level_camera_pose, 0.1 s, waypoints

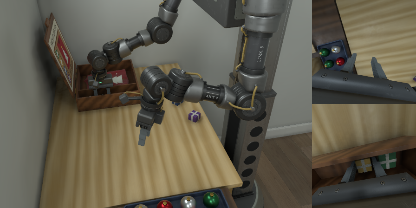R -276 821 1200, 0 100 0, -98 0 -20, 46. L -53 657 733, -20 98 -5, 27 10 96, 44. Base. Camera 1610, -1 58 81, 100 2 0
R431705550500600500402500480046 L487664433480598495527510596044 B500500500

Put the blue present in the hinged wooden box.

R431698550500600500402500480046 L487664433479598495528511595044
